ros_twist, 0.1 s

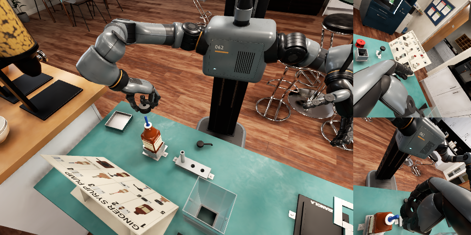R 508 -255 1068, 7 0 -100, -72 69 -6, 35, tips 17 21 123, 26 73 124, 6 72 125, -13 42 56. L 480 275 1128, 75 -61 -26, -53 -78 32, 96, tips 17 13 122, 29 -106 123, 6 -107 125, -18 -107 121. Base. Camera 886 31 1523, -60 -26 -76, -33 94 -6

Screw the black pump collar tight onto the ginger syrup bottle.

right_twist: {linear: {x: -0.001, y: -0.005, z: -0.004}, angular: {x: 0.06, y: 0.13, z: -0.02}}
right_gripper: {position: 0.021}
right_thumb: {thumb_x: 0.000, thumb_y: 0.000, thumb_z: 0.000}
right_index: {index_x: 0.000, index_y: 0.000, index_z: 0.000}
right_middle: {middle_x: 0.000, middle_y: 0.000, middle_z: 0.000}
right_ring: {ring_x: 0.000, ring_y: 0.000, ring_z: 0.000}
left_twist: {linear: {x: 0.000, y: 0.000, z: 0.000}, angular: {x: 0.00, y: 0.00, z: 0.00}}
left_gripper: {position: 0.096}
left_thumb: {thumb_x: 0.000, thumb_y: 0.000, thumb_z: 0.000}
left_index: {index_x: 0.000, index_y: 0.000, index_z: 0.000}
left_middle: {middle_x: 0.000, middle_y: 0.000, middle_z: 0.000}
left_ring: {ring_x: 0.000, ring_y: 0.000, ring_z: 0.000}
cmd_vel: {linear: {x: 0.000, y: 0.000}, angular: {z: 0.00}}
